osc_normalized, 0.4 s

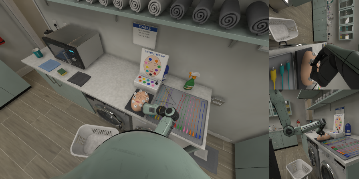R 548 -50 105, 69 6 -72, -10 99 -1, 0, tips 21 45 127, 25 67 131, 8 54 76, -13 51 68. Base. Camera 104 8 911, 60 7 -80, 11 -99 0

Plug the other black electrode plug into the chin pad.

[0.103, 0.480, 0.134, -0.043, -0.430, 0.145, 1.00, 0.000, 0.000, 0.000, 0.000, 0.000, 0.000, 0.000, 0.000, 0.000, 0.000, 0.000, 0.000, 0.000, 0.000, 0.000]
